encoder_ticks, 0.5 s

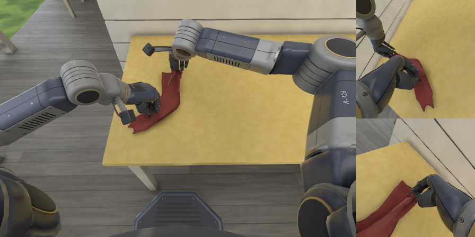R joints 14 90 -92 78 57 -67 62, 598 11 869, 3 0 -100, 98 17 3, 0, tips 12 55 117, 23 53 124, 4 61 127, -12 51 121, -28 54 109. L joints 56 74 -84 123 68 -67 17, 401 89 868, 2 -2 -100, -66 75 -3, 0, tips 16 -47 121, 22 -59 126, 4 -55 125, -13 -50 122, -27 -52 110. Torso joints 464. Base. Head 0 58. Camera 103 1 1310, 53 0 -85, 0 -100 0
2210,3072,998,2939,2692,1290,2755,0,12,55,117,23,53,124,4,61,127,-12,51,121,-28,54,109,2686,2888,1093,3447,2826,1290,2244,0,16,-47,121,22,-59,126,4,-55,125,-13,-50,122,-27,-52,110,464,0,0,2048,2048,2708

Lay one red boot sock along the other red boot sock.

2164,3029,977,2890,2640,1307,2799,0,20,77,103,19,34,114,5,45,119,-12,51,121,-28,53,109,2748,2845,1024,3436,2791,1341,2179,0,21,-79,101,19,-33,114,5,-45,119,-13,-51,122,-27,-53,110,464,0,0,2048,2047,2707
